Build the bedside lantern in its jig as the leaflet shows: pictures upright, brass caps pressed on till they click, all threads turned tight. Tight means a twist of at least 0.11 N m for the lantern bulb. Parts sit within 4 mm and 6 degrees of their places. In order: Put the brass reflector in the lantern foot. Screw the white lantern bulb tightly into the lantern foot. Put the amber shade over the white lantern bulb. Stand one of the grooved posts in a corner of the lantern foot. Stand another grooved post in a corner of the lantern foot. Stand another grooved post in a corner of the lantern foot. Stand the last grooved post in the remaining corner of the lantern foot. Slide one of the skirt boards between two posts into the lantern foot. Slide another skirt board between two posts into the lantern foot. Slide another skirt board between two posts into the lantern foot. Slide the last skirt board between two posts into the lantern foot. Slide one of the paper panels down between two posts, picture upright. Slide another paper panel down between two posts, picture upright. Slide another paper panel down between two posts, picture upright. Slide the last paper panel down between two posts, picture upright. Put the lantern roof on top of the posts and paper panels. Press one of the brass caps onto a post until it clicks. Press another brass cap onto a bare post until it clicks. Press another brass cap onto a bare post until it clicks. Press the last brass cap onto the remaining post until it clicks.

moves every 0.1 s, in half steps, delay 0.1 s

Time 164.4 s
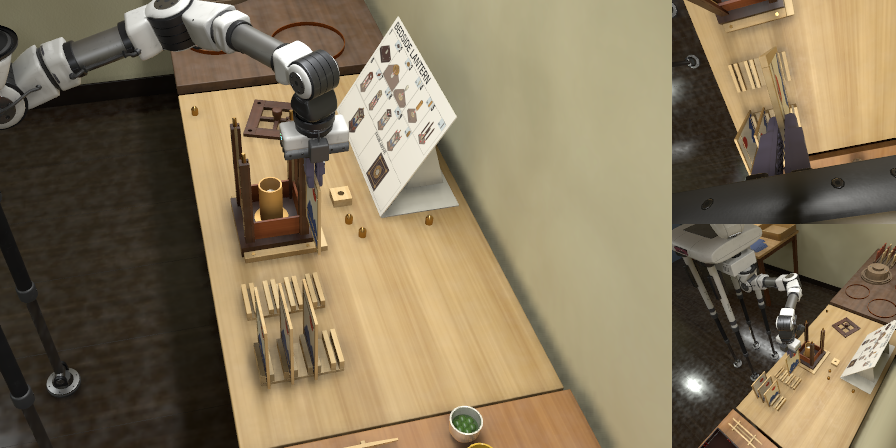C544 R489732527500600504597499523004e424686590

R430440586502500502500
R428444586504500502500e444474582
R426444584
R424444584
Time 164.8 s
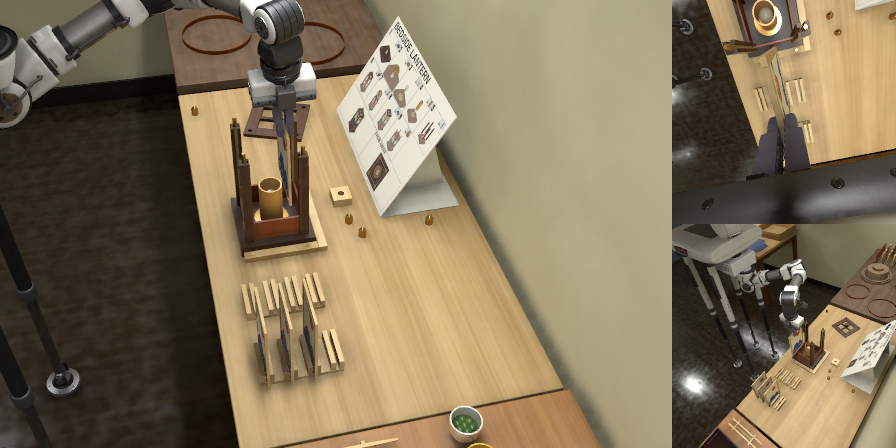C544 R474719546500600506597499523004e411679609

R426446584504500502500
R430452580
R436464570502500504500
R458494546
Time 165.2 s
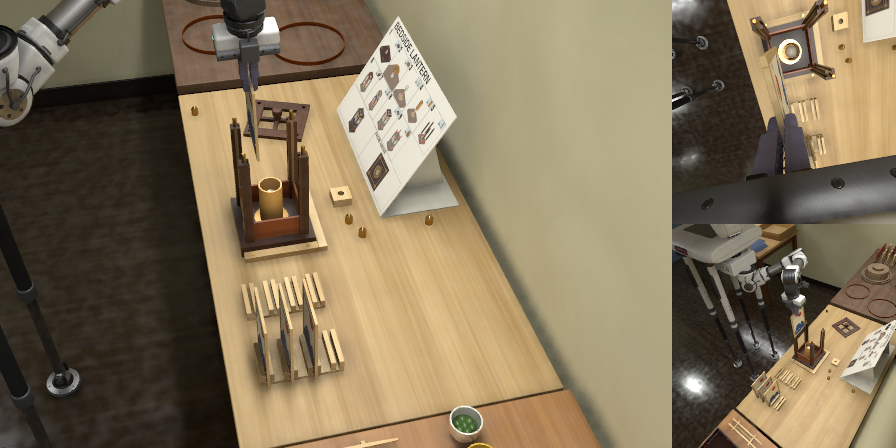C544 R459708563500600507597499523004e396675622

R482522520
R496524504
hold
hold
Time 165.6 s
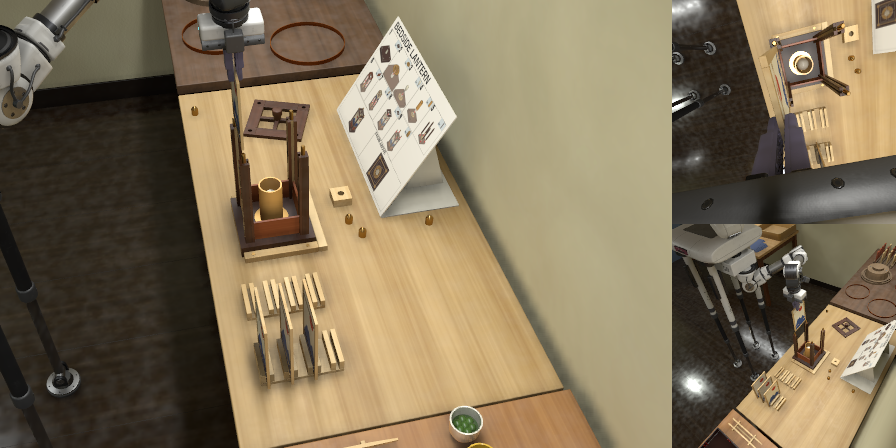C544 R455711568498600508597500523004e394677625

hold
hold
R500504502
R498508504498502498500
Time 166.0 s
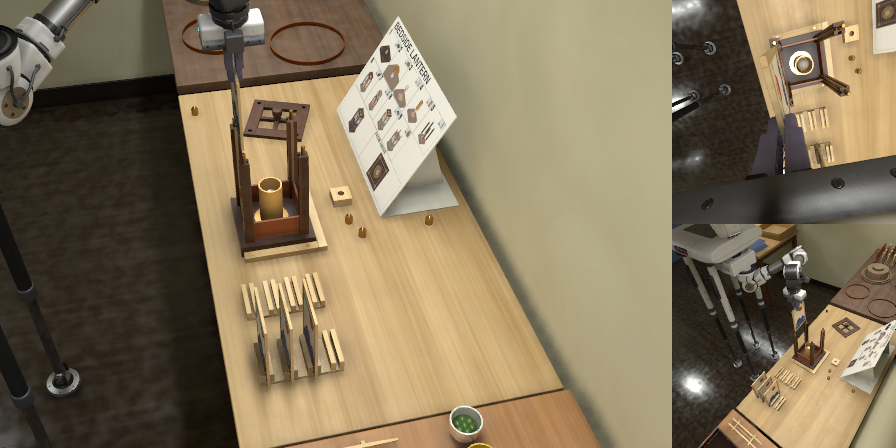C544 R455711568498600508597500523004e394677625

R498510504
R500510502
R500512500
R500512500
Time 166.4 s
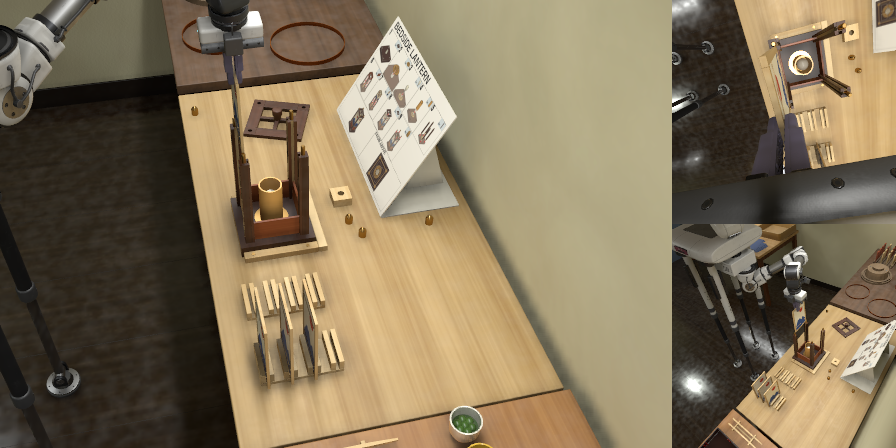C544 R454713568499600507597499522004e393679626

R500510500
R500510500
R500508500
R500508500
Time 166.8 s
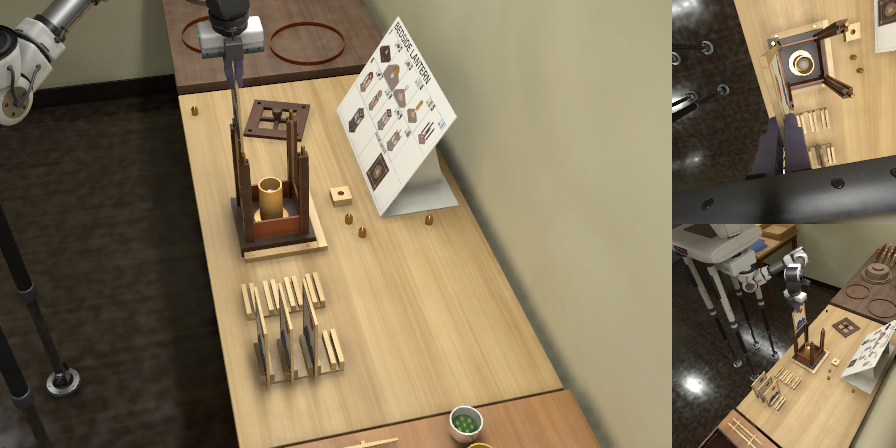C544 R454715568499600507597499522004e393680627

R500508500
R500508500
hold
R502502496
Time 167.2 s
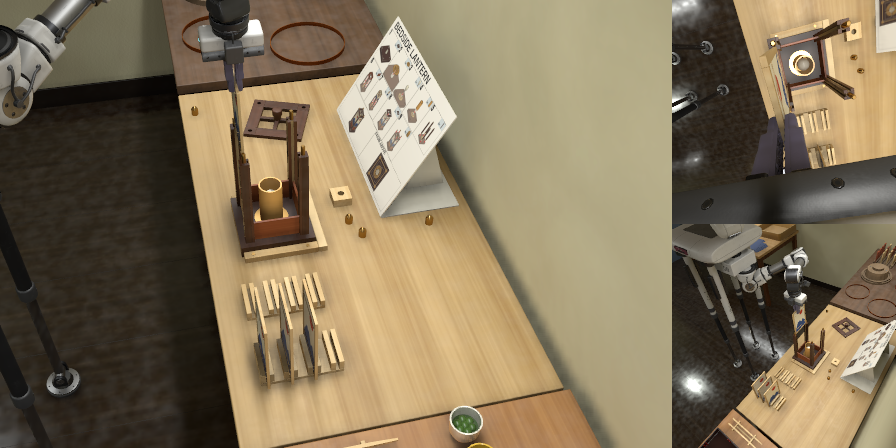C544 R454717568499600507597499522004e393680627

R502504496
R500506498
R500508498
R500508500
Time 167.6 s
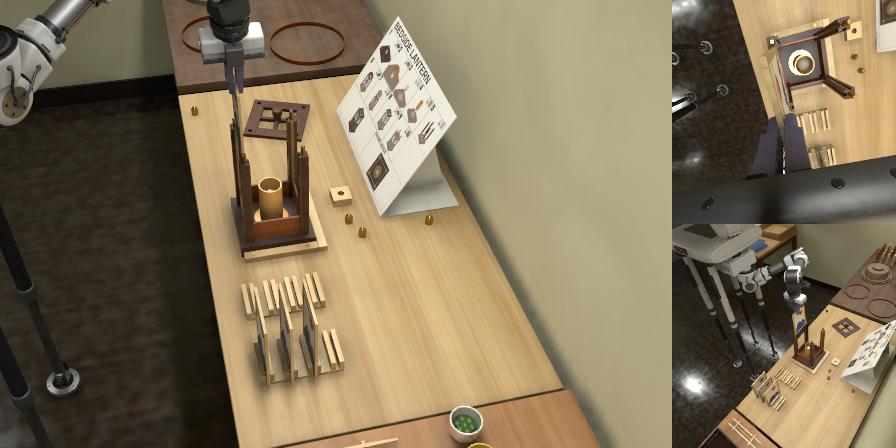C544 R454718568499600507597499522004e394681627

R500508502498500500500
R498506506496500500500
R500500500500500500500
R502502496
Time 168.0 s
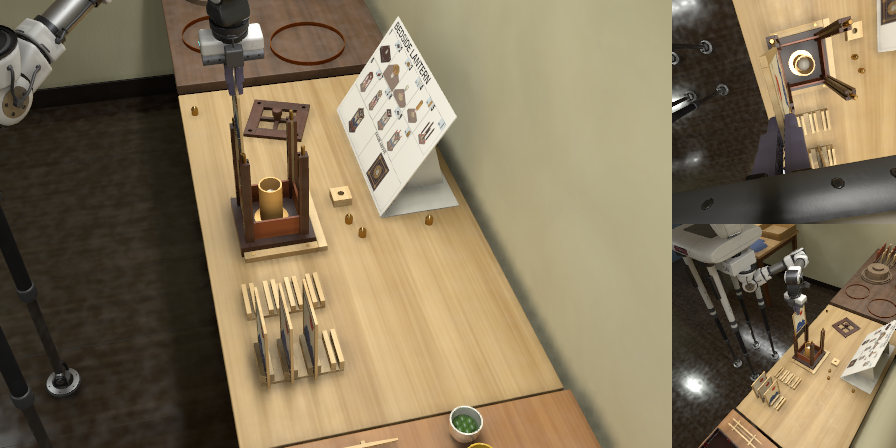C544 R454719568499600507597499522004e394681627

hold
hold
hold
hold
hold
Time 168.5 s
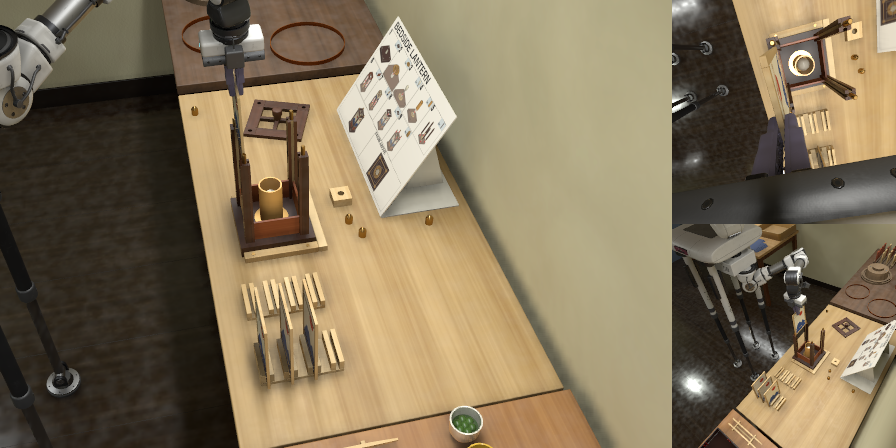C544 R454719568499600507597499522004e394681627

R500498500
R498496500
R498494498498498500500
R498496498498496502500
R500502500
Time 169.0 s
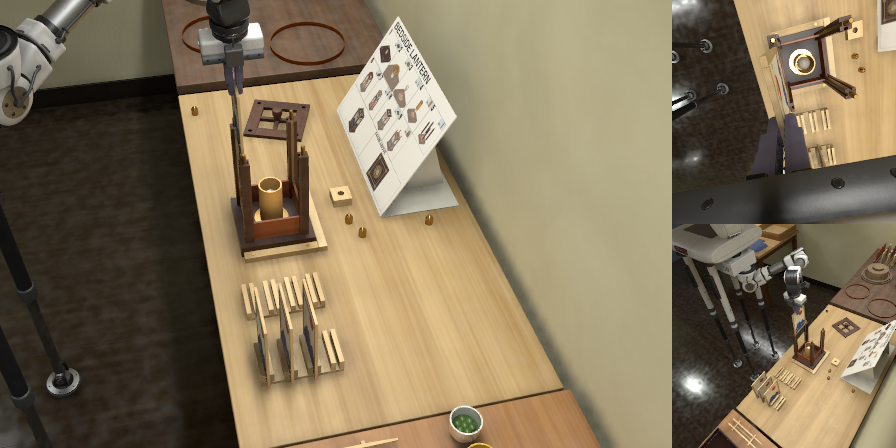C544 R454718567498600506597500524004e394681627

R500506500
R500508500
R500508500
R500500500
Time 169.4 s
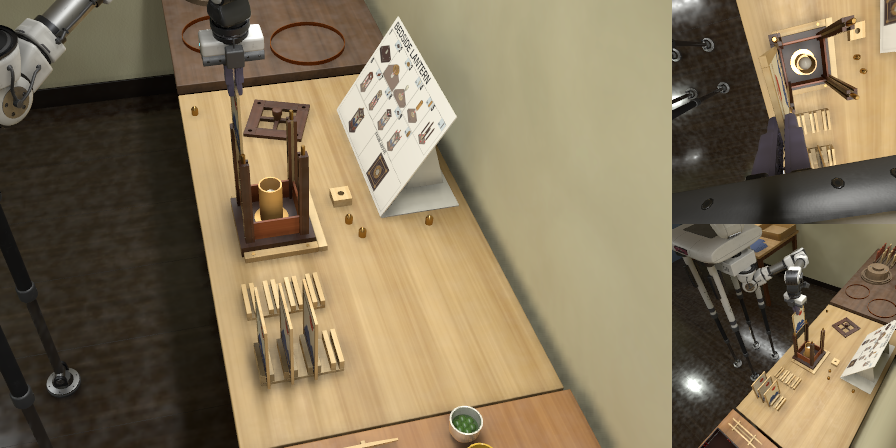C544 R454719568498600507597500524004e394681627

hold
hold
hold
hold
hold
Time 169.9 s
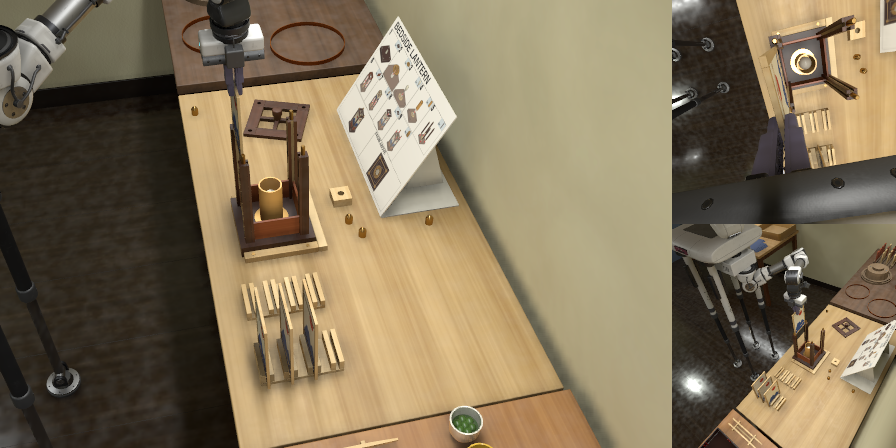C544 R454719568498600506597500524004e394681627

R500498500
R500496500
R500494500
R502496500500502500500
R504500500502504500500
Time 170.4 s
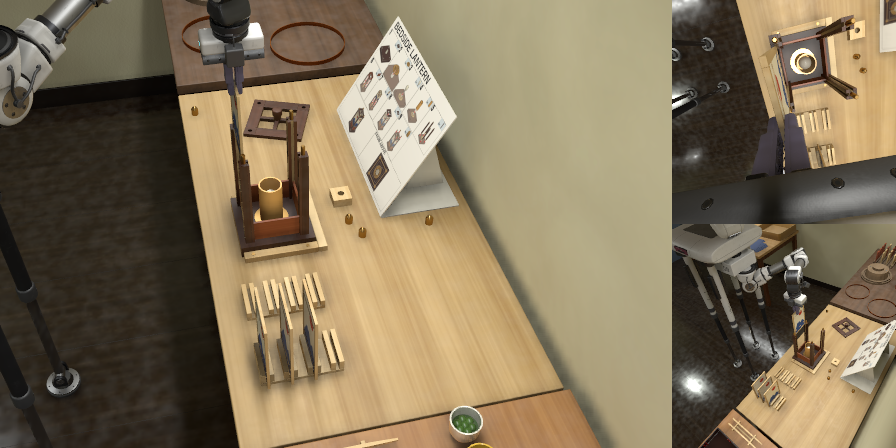C544 R454718568498600506597500524004e394681627

R502504500502504500500
R500506500
R500508500
R500508502
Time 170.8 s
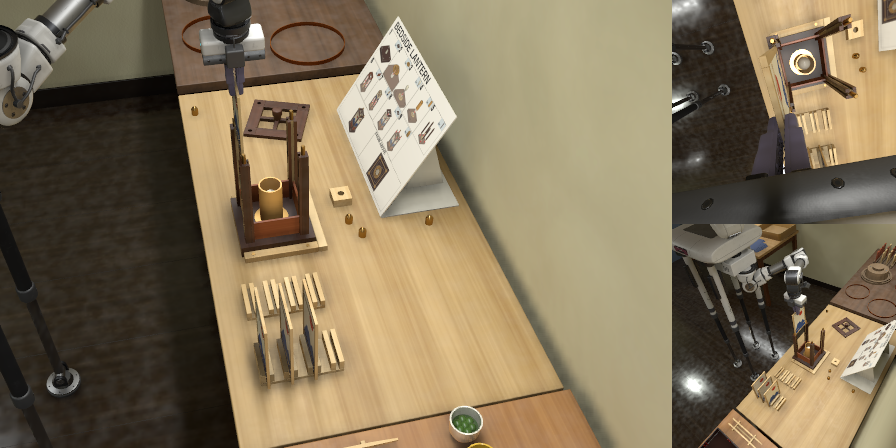C544 R454719568498600507598500522004e394681627

R498506504496500498500
R498506508494500498500
R498504508
R500502506498500500500
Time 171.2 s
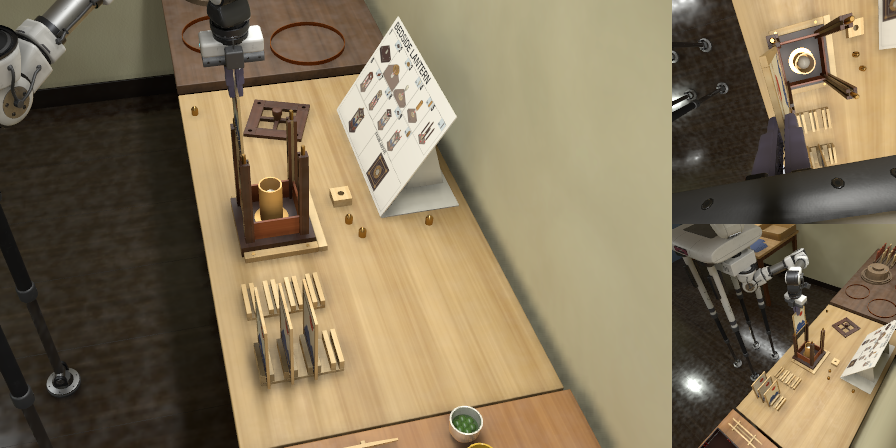C544 R454720569499600504598500522004e393683629

hold
R500500500
hold
R500504500500500500508
R498520506494498498500
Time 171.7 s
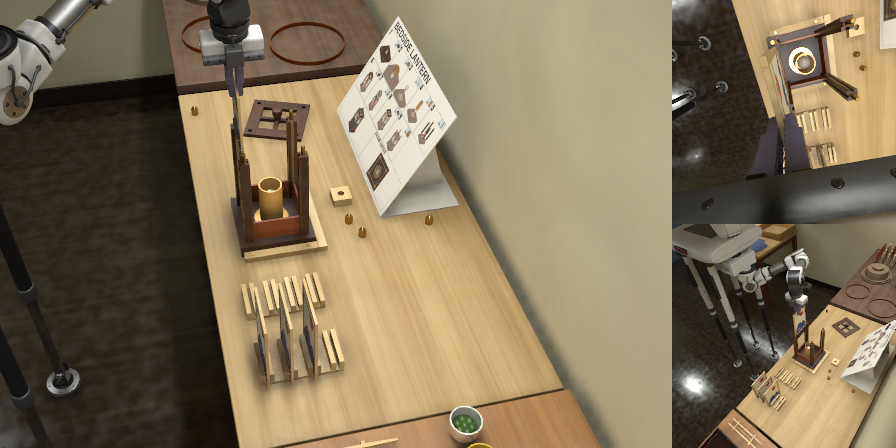C544 R454720569499600503598500522004e392683629

R496540512490498498500
R498562510
R500576504
R500584500
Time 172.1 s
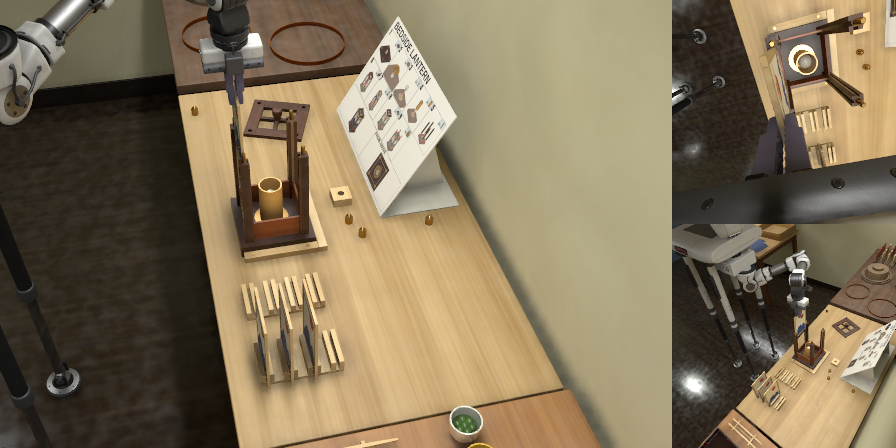C544 R454731571500600499597500522005e390691634

R500586500
R502586502498498500500
R502582500
R500566500
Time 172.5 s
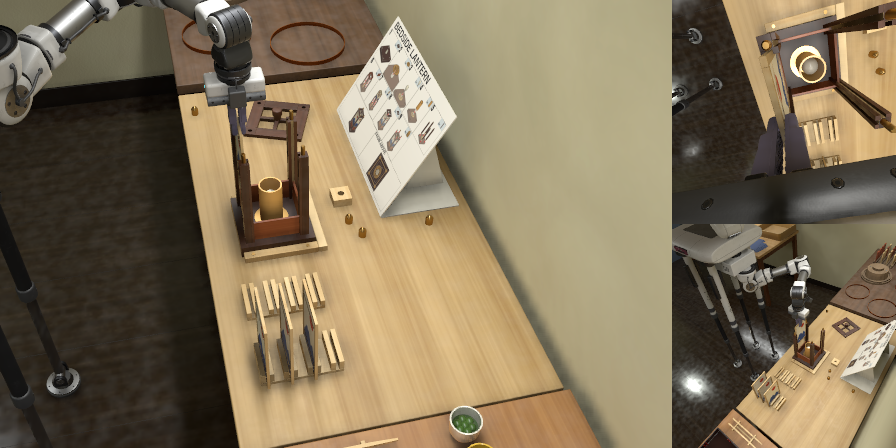C544 R454749571500600498597501523005e390700636

R500546500
R500530500
R500522500500500498515
R500510500
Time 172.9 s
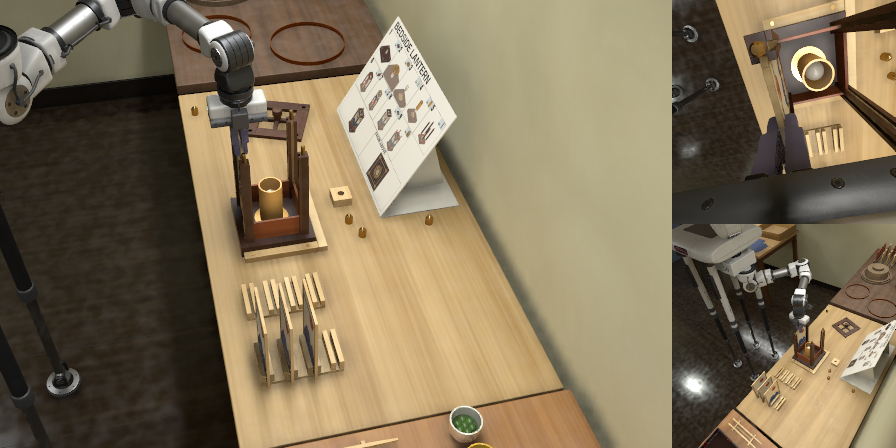C544 R454759571500600498597500523005e390704637

hold
R500500500
hold
hold
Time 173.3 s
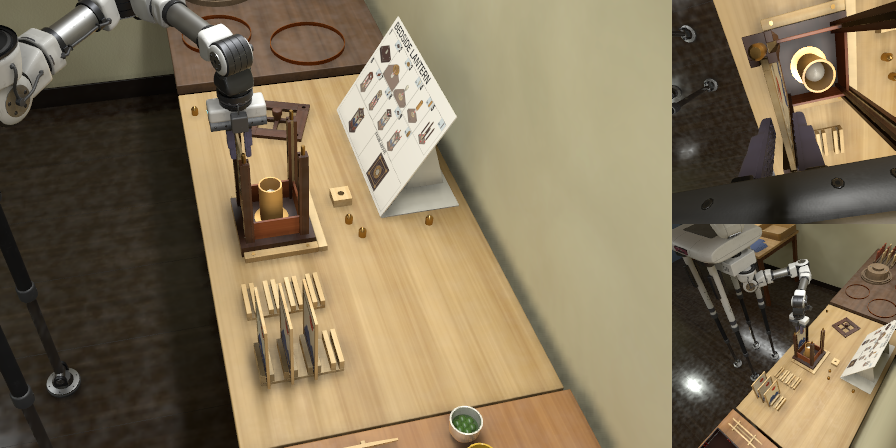C544 R454760571501600498597500523020e390704637

hold
hold
R500470500500502502500
R502440494
R512424468502500500500
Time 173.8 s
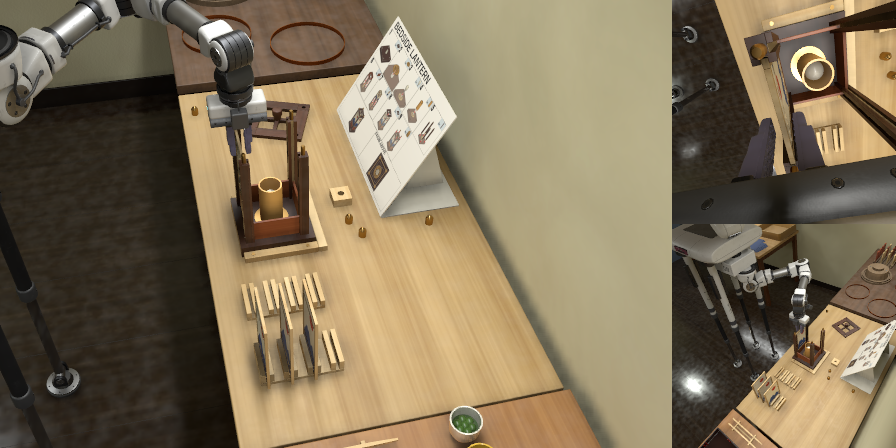C544 R454754571500600498597500522020e391701636

R526426436502500500506
R538440412
R544456398
R544472392
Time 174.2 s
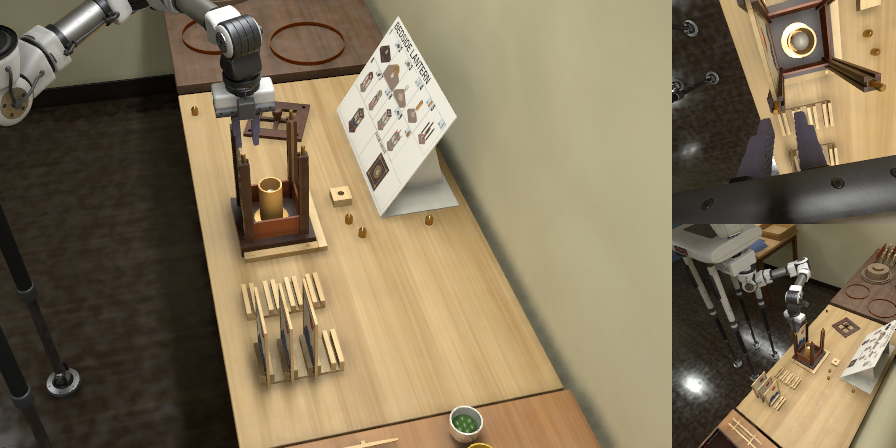C544 R461740553500600499597500522026e405692623

R546486388
R548504388
R548518388
R546530390
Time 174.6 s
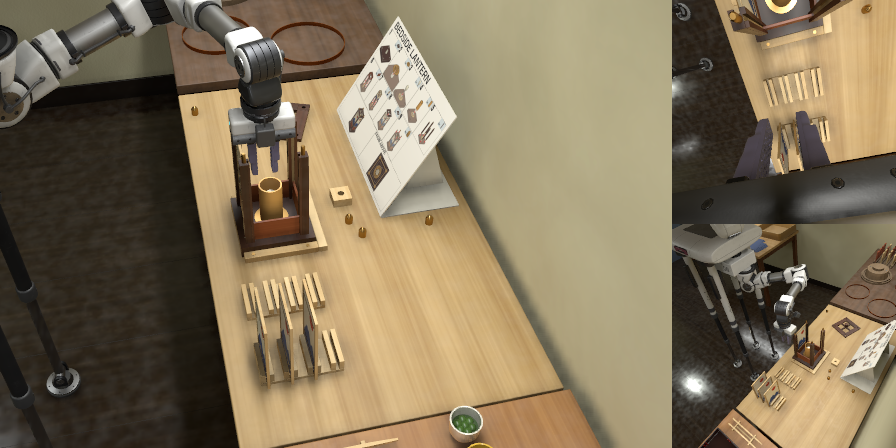C544 R472740529500600500597500523026e420691603

R546538392
R546544394500500500500
R546548396
R546548396
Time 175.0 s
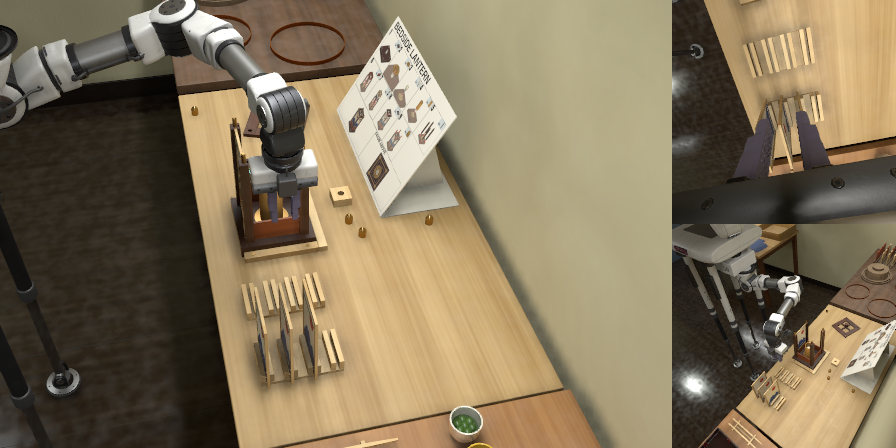C544 R481749506499600500597501523026e430696580

R546548398
R542550404
R536554418
R524552450
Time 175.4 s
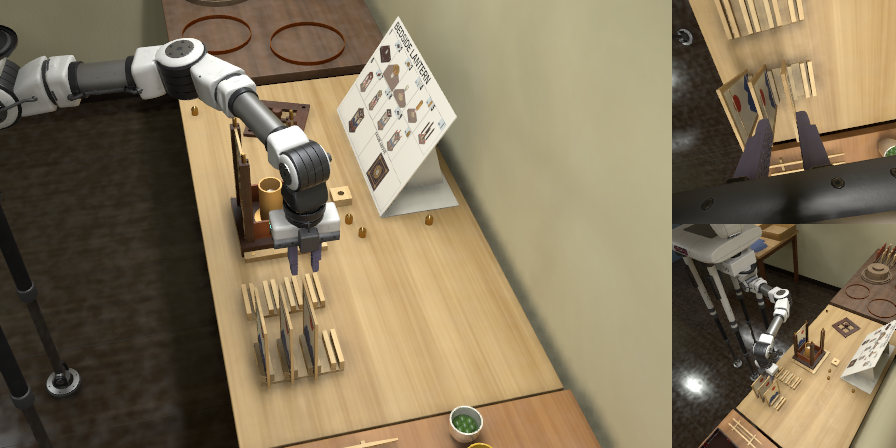C544 R490759485499600501597501523026e434703556

R512546480
R506530496
hold
hold
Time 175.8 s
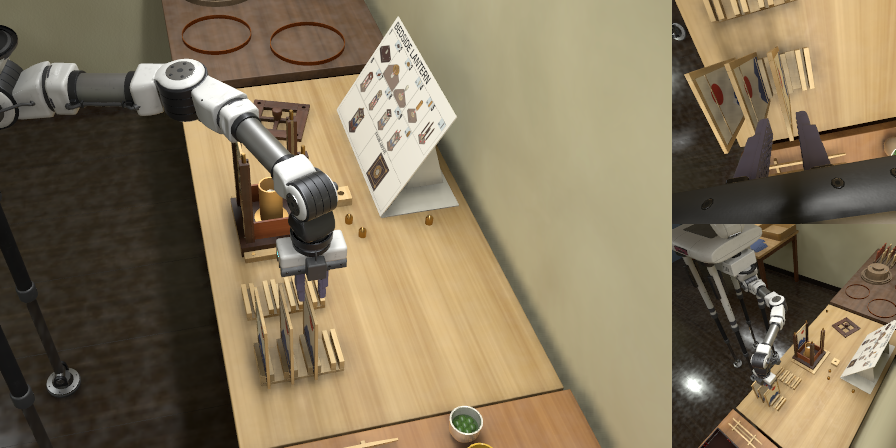C544 R491766483500600501597500522026e434706552

hold
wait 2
R500500502
hold
hold
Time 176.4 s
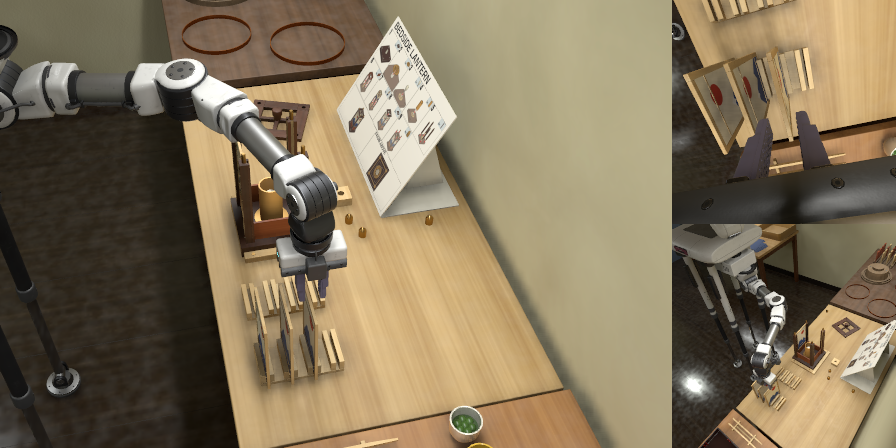C544 R491766483500600501597500522026e434706552

hold
R500524498
R500548496498498500500
R500558496
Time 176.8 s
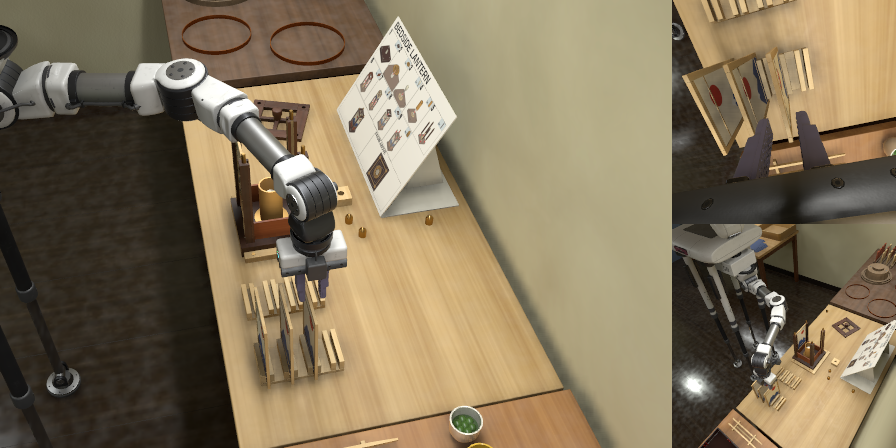C544 R491769483500600500597500523026e434709552

R500550498500500500474
R498530500
R500510500
hold
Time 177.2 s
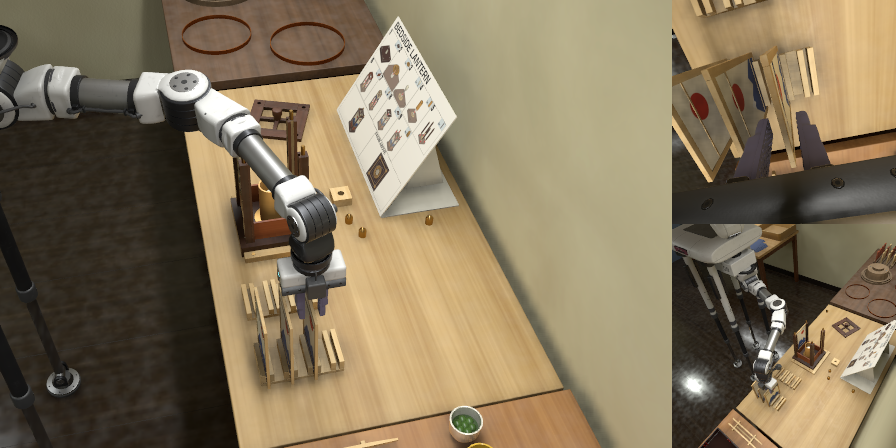C544 R491778482500600500597500523015e434712552

hold
hold
R500496500
R500472500
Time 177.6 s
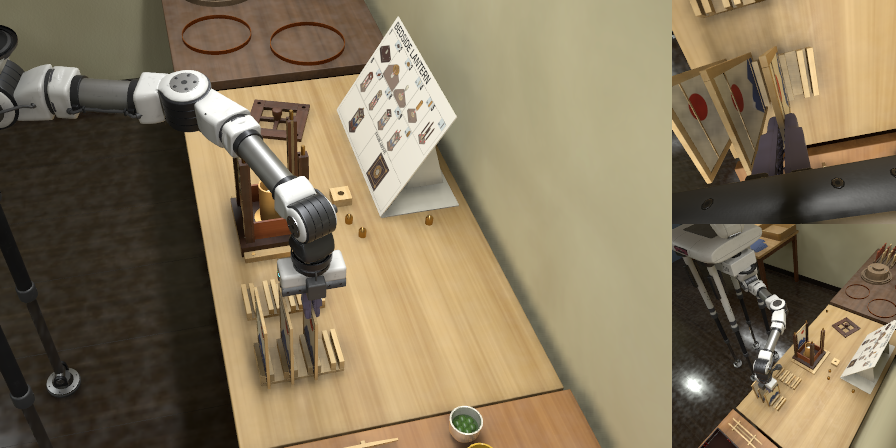C544 R491778482500600500597500523004e434712552

R498444506500496500500
R488430528500478500500
R478430554500456502500
R470434580500434502500e494462594
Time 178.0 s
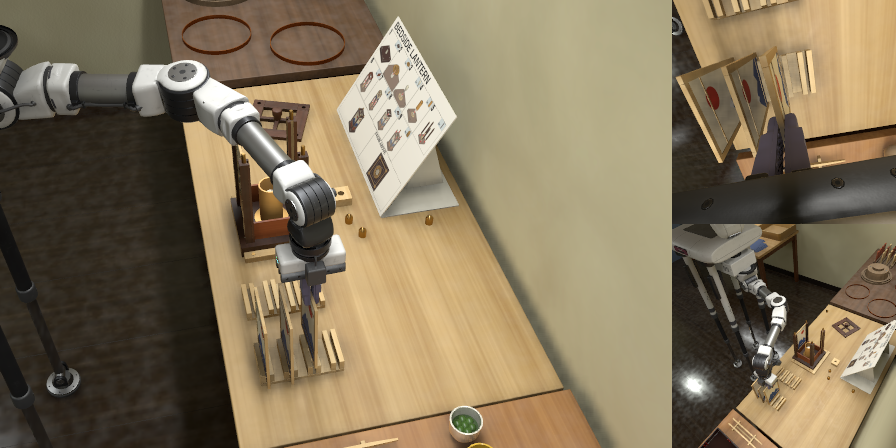C544 R490766486500600500594500534004e434704560

R462440594502420504500e486466606
R458444602502414504500
R456444602502412504500
R458444602502412504500
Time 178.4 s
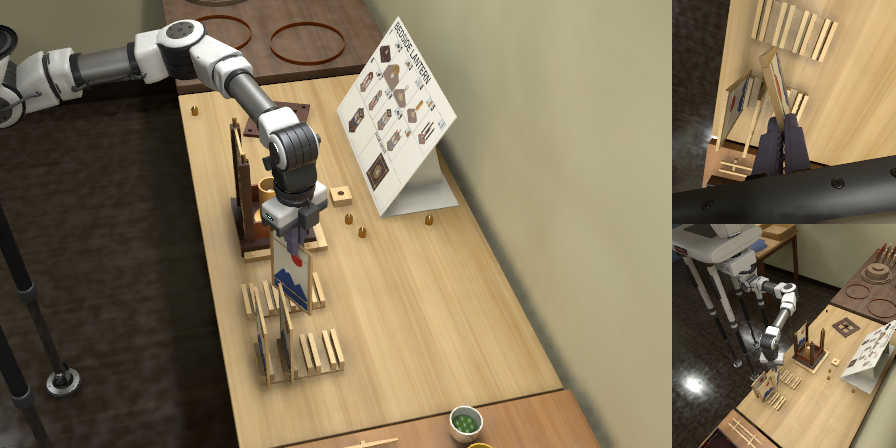C544 R482753506499600500559500581004e429696583

R458444602502412504500
R462444602500412506500
R470442604500412506500
R480440604500410504500
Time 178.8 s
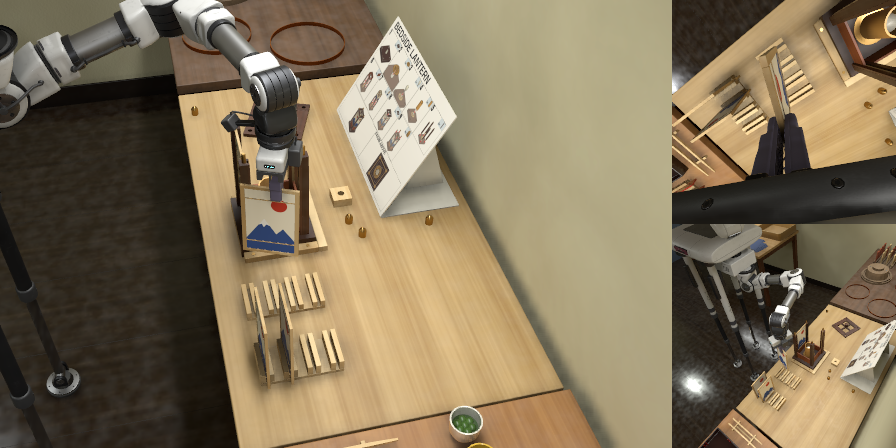C544 R473741528497600499498501600004e419686602

R488438604500410504500
R500436604498410504500e444468554
R510436604498410502500e456488546
R518438602498412502500e460486536
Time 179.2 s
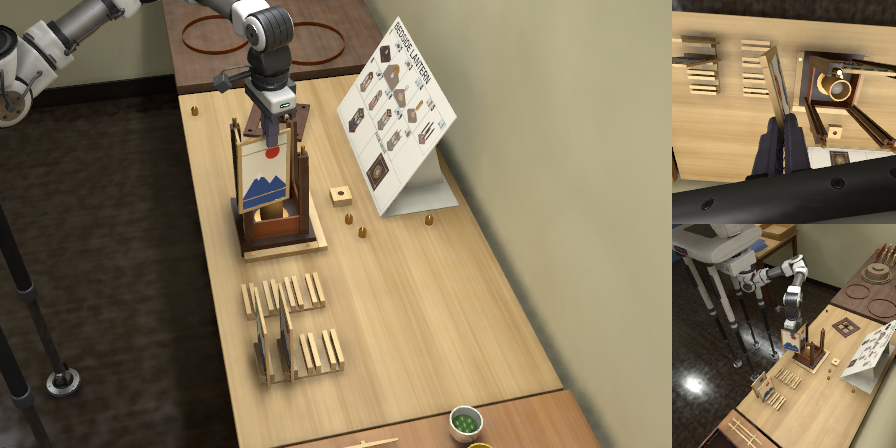C544 R472727550497600496436501577004e407680615

R524438600498414502500
R526436600498414502500
R526438598498416502500e476486514
R524446594498420500500e484494512
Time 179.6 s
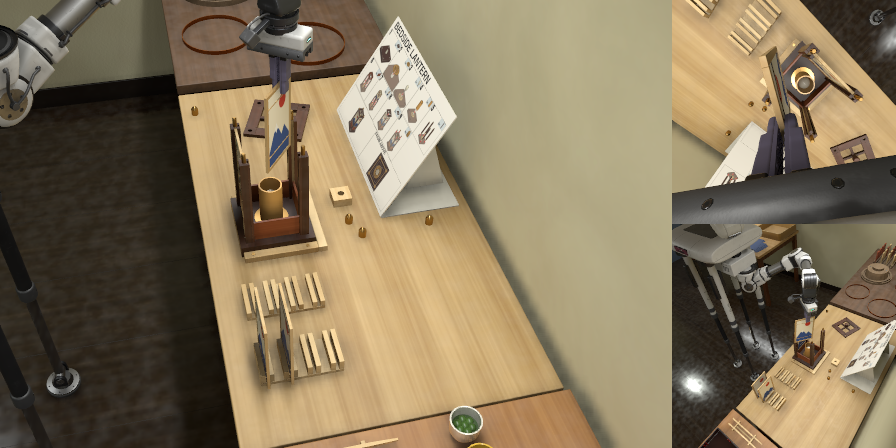C544 R477713572499600493402501521004e399675619

R522462584498428500500e486490508
R514492554500454500500
R506520524500480500500
R502524506
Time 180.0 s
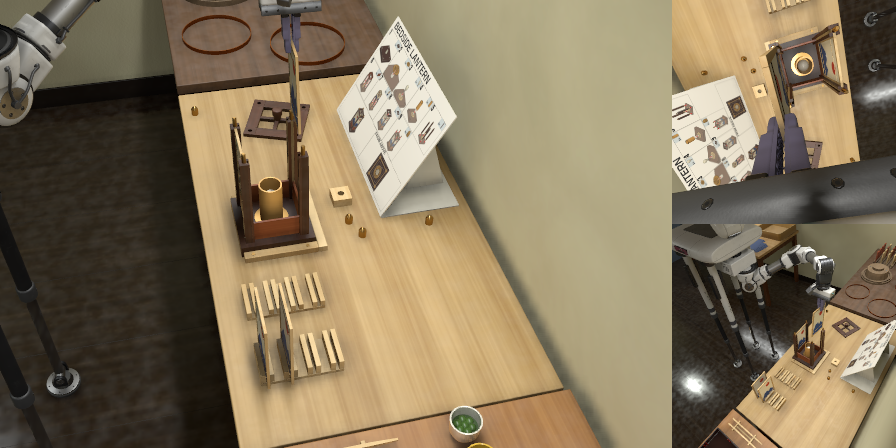C544 R480708587502600492402500478004e397674621

hold
hold
hold
hold
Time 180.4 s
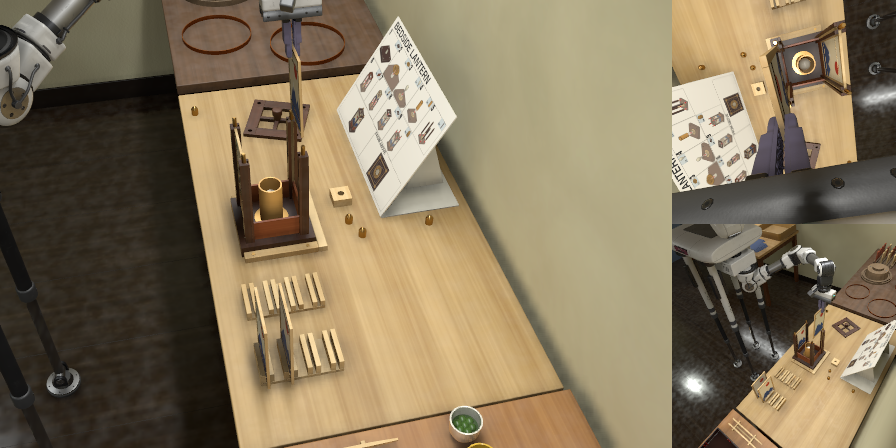C544 R481710587502600492403500477004e397675621

hold
R500500498
hold
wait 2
R500502498502500500500
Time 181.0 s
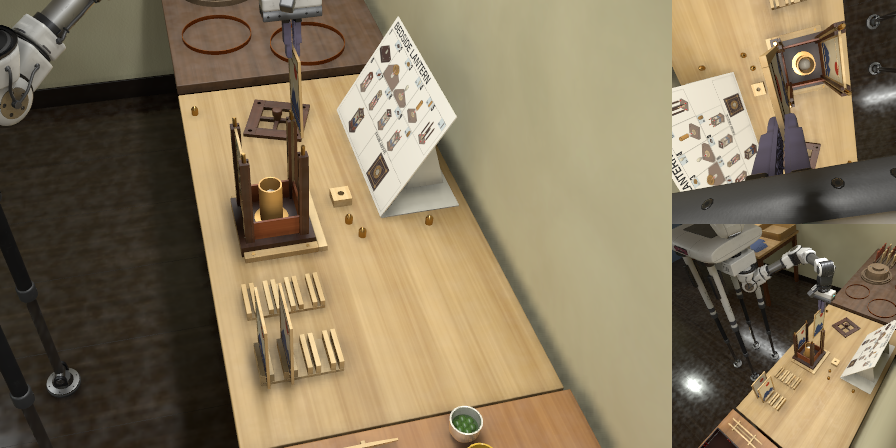C544 R481710587502600492403500477004e397675621

R500506496504498502500
R500508496
R500510498502500500500
R500510500
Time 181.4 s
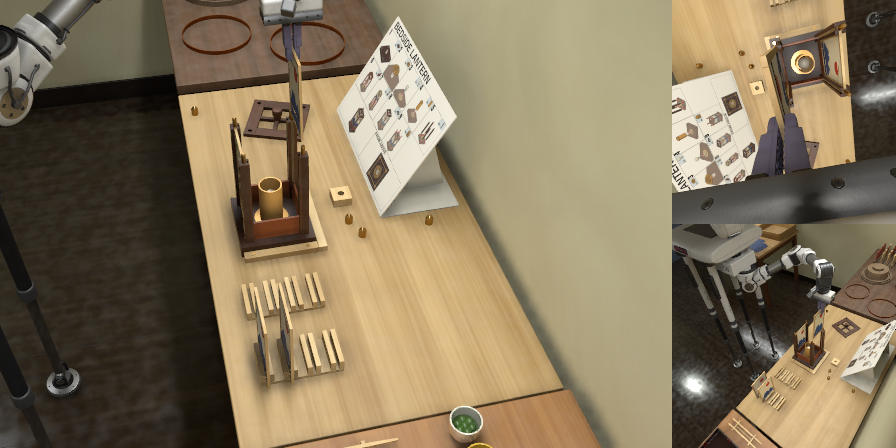C544 R481712587501600495403500477004e397675621

R500510500
R500512498
R500512498
R500510498
